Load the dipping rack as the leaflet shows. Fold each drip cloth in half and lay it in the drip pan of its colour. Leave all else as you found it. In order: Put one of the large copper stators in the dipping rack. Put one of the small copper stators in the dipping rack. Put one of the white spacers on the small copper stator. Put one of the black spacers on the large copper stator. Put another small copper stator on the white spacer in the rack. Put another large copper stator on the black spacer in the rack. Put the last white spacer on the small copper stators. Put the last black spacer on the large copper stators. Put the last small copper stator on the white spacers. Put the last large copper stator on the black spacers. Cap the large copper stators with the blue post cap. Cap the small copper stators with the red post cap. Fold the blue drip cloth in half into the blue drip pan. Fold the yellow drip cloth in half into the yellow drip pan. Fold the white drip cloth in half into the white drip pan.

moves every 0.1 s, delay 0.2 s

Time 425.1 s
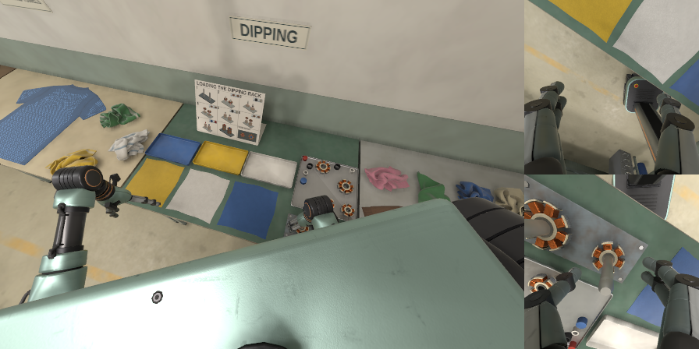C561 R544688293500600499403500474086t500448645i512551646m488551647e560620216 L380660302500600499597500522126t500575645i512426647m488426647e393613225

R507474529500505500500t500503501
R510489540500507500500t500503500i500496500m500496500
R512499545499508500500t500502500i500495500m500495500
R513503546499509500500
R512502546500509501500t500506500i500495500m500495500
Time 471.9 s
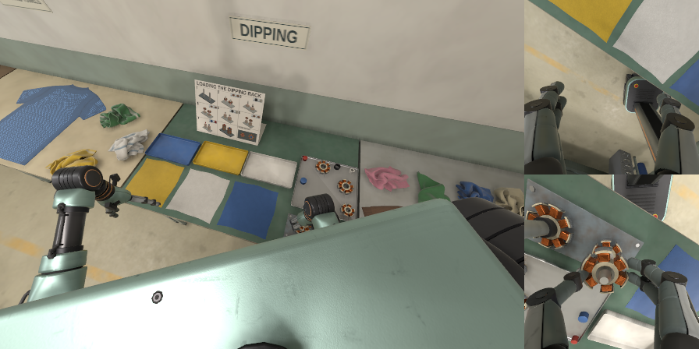C561 R543689293500600499403500476054t500458645i512530647m488530646e559620215 L380660302500600499597500522126t500575645i512426647m488426647e393613225

R501505499
R501505499
R501505499
R501505499
R501505499
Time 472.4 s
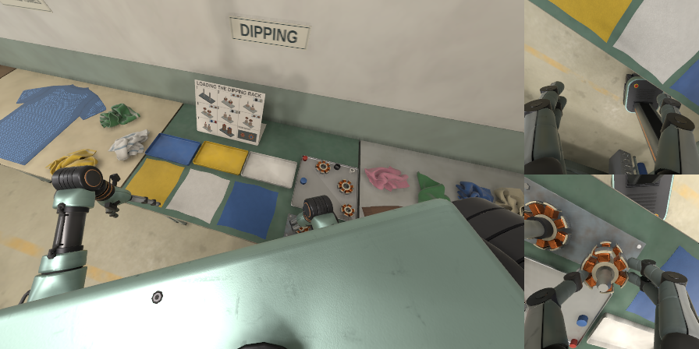C561 R544692293500600499403500476054t500458645i512530647m488530646e560621216 L380660302500600499597500522126t500575645i512426647m488426647e393613225

R501504499
R501504499
R501505499
R501505499
R501505499
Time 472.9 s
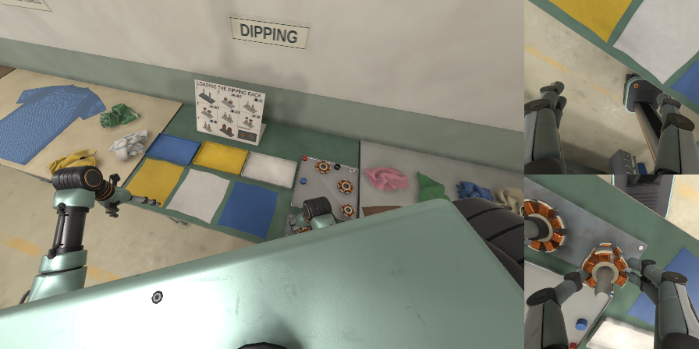C561 R544695293500600499403500476054t500459645i512530647m488530646e560621216 L380660302500600499597500522126t500575645i512426647m488426647e393613225

R501505500
R500504500
R500504499
R500505499
R501499499
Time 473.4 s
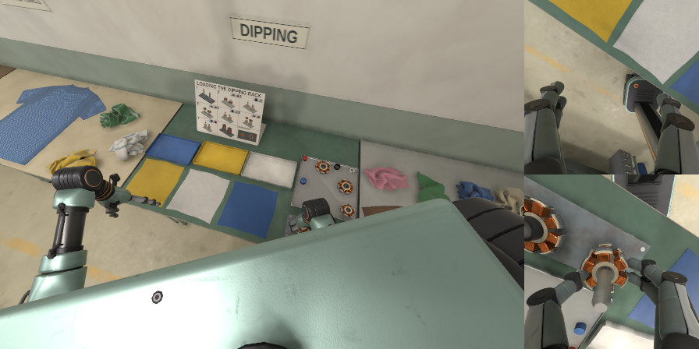C561 R543698293500600500403500476054t500459645i512530647m488530646e560621217 L380660302500600499597500522126t500575645i512426647m488426647e393613225

hold
hold
hold
hold
hold
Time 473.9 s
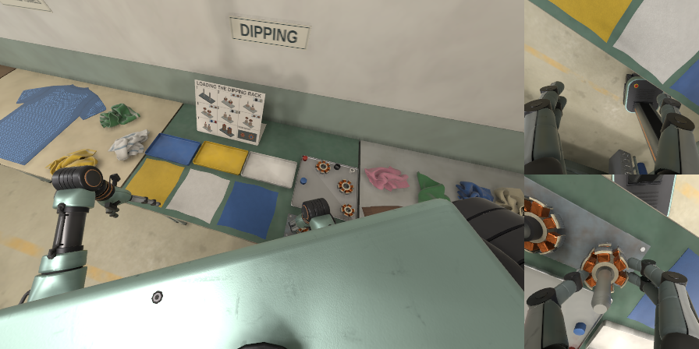C561 R544698293500600499403500476054t500459645i512530647m488530646e560621217 L380660302500600499597500522126t500575645i512426647m488426647e393613225

Ri500485496
Rt500517498i500489498m500488498
Rt500505500i500503500m500502500
Rt500493501i500517501m500517501
Rt500489500i500521500m500521500
Rt500488500i500520499m500520500
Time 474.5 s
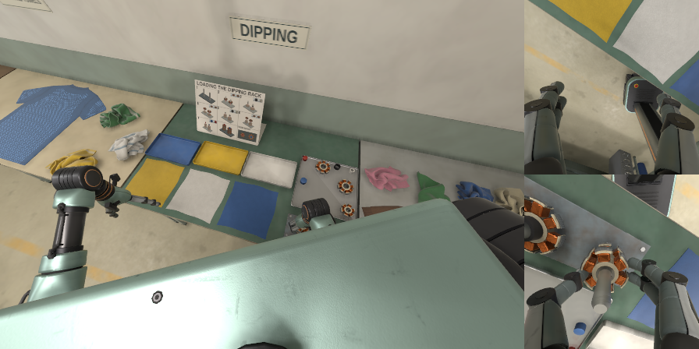C561 R544698293500600500403500476058t500458645i512533647m488533647e560621217 L380660302500600499597500522126t500575645i512426647m488426647e393613225

Rt500488499i500510499m500510499
R501500500t500491499
Rt500498500
Rt500502500
hold
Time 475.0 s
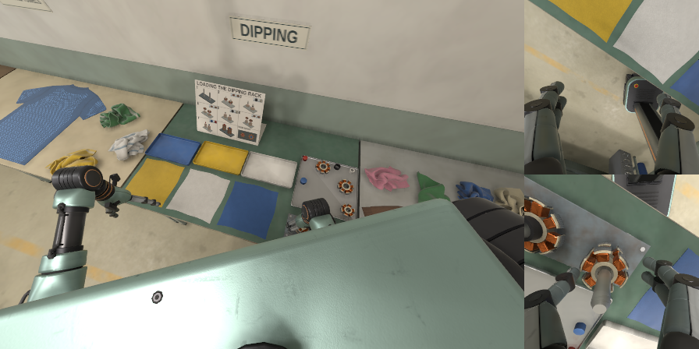C561 R543698294500600500403500476089t500445645i512551647m488551646e560621217 L380660302500600499597500522126t500575645i512426647m488426647e393613225

hold
R501499499
R501496499
R501491498
R500481498
R499471499
R500460500
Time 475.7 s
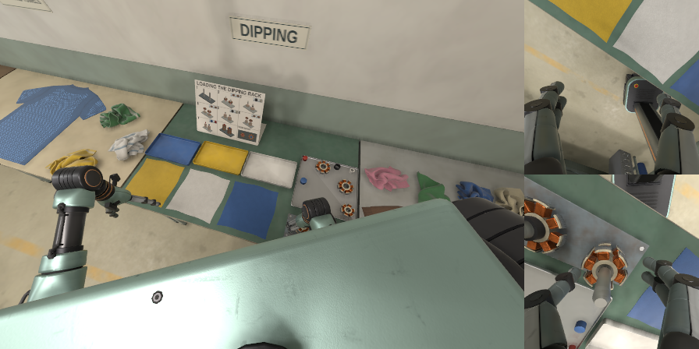C561 R543694293500600500403500475087t500447645i512551647m488552646e559621216 L380660302500600499597500522126t500575645i512426647m488426647e393613225

R503456502
R509460513499504500500
R515471526499508500500t500499500i500501500m500501500
R520485538499512500500
R523498543500514501500t500498500i500502500m500502500
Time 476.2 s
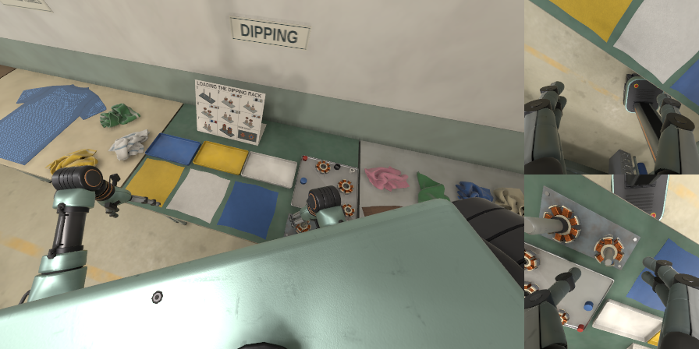C561 R546675299500600499402500481087t500447645i512552647m488552646e565623222 L380660302500600499597500522126t500575645i512426647m488426647e393613225

R523503544500516500500
R522502543500516500500t500498500i500502500m500502500
R520501543500515500500i500502500
R521501544500515500500t500498500i500502500m500502500
R522501544501515500500i500502500m500502500
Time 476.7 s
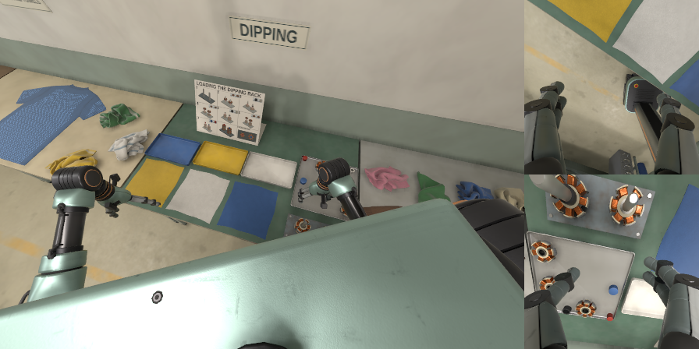C561 R557675321500600499400500508092t500445645i512554647m488554646e583624246 L380660302500600499597500522126t500575645i512426647m488426647e393613224

R522502542501515500500t500498500i500502500m500503500
R522503542501515500500m500502500
R522504544501515500500t500498500i500502500m500502500
R522505544500515500500
R521505545500515500500t500498500i500502500m500502500
